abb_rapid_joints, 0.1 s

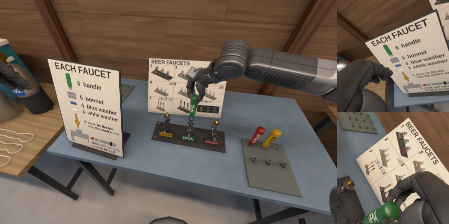R joints 98 54 -91 115 69 -68 51, 480 -184 259, -1 0 -100, 97 24 0, 23, tips 15 28 124, 24 66 125, 6 67 125, -9 40 63, -21 39 57. L joints 88 61 -36 127 86 -115 57, 342 270 423, 0 0 -100, -100 0 0, 96, tips 15 12 123, 21 -106 124, 4 -106 125, -13 -107 122, -28 -104 102. Torso joints 385. Base. Head -9 45. Camera 71 -13 619, 69 -11 -71, -16 -99 0
T_ROB_R: MoveAbsJ [98.3,54.3,-91.0,114.5,69.1,-68.3,51.2], vmax, fine, tool0;
T_ROB_R: g_MoveTo 23.4;
T_ROB_R: Set_thumb [15.1,28.1,124.0];
T_ROB_R: Set_index [23.9,66.1,125.4];
T_ROB_R: Set_middle [5.6,66.9,124.6];
T_ROB_R: Set_ring [-9.5,39.8,62.9];
T_ROB_R: Set_little [-20.6,38.9,56.7];
T_ROB_L: MoveAbsJ [88.3,61.2,-36.5,127.4,86.4,-114.8,57.1], vmax, fine, tool0;
T_ROB_L: g_MoveTo 96.0;
T_ROB_L: Set_thumb [15.1,12.0,123.1];
T_ROB_L: Set_index [21.1,-105.7,124.2];
T_ROB_L: Set_middle [4.0,-106.2,125.3];
T_ROB_L: Set_ring [-12.5,-106.9,121.5];
T_ROB_L: Set_little [-28.1,-104.4,102.2];
Set_torso [385.2];
Set_base [0.0,0.0,0.0];
Set_head [-9.4,45.5];

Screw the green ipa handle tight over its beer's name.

T_ROB_R: MoveAbsJ [98.6,52.4,-91.3,115.9,64.6,-73.9,62.8], vmax, fine, tool0;
T_ROB_R: g_MoveTo 8.2;
T_ROB_R: Set_thumb [19.2,65.7,106.0];
T_ROB_R: Set_index [20.8,45.1,117.4];
T_ROB_R: Set_middle [5.6,49.0,116.7];
T_ROB_R: Set_ring [-9.5,40.3,60.7];
T_ROB_R: Set_little [-20.0,39.2,54.6];
Set_base [0.0,-0.1,0.0];
